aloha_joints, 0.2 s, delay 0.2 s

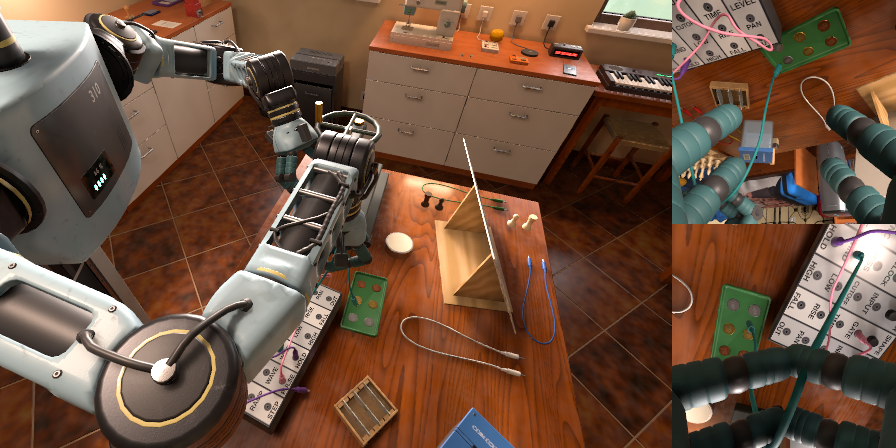R joints 83 33 -83 99 84 -94 -111, 470 -97 1035, 1 0 -100, -100 6 -1, 0, tips 19 -3 107, 19 6 110, -19 5 108, -19 -5 107. L joints 52 51 -53 130 -114 77 108, 436 81 1064, 33 -42 -84, 78 63 -1, 48, tips 19 32 131, 19 -32 131, -19 -32 131, -19 32 131. Torso joints 774. Base. Camera 411 -460 1520, 10 68 -72, 99 -9 5
[0.912, 0.896, -0.926, 2.272, -1.983, 1.348, 1.881, 0.43, 0.019, 0.032, 0.131, 0.019, -0.032, 0.131, -0.019, -0.032, 0.131, -0.019, 0.032, 0.131, 1.449, 0.573, -1.443, 1.726, 1.472, -1.643, -1.938, 0.00, 0.019, -0.003, 0.107, 0.019, 0.006, 0.110, -0.019, 0.005, 0.108, -0.019, -0.005, 0.107, 0.774, 0.000, 0.000, 0.000]

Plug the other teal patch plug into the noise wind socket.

[0.726, 0.797, -1.072, 2.180, -2.241, 1.063, 1.752, 0.43, 0.019, 0.032, 0.132, 0.019, -0.032, 0.131, -0.019, -0.032, 0.131, -0.019, 0.032, 0.131, 1.509, 0.572, -1.387, 1.727, 1.541, -1.729, -1.924, 0.00, 0.019, 0.007, 0.096, 0.019, -0.014, 0.087, -0.019, -0.014, 0.090, -0.019, 0.014, 0.089, 0.775, 0.000, 0.000, 0.001]
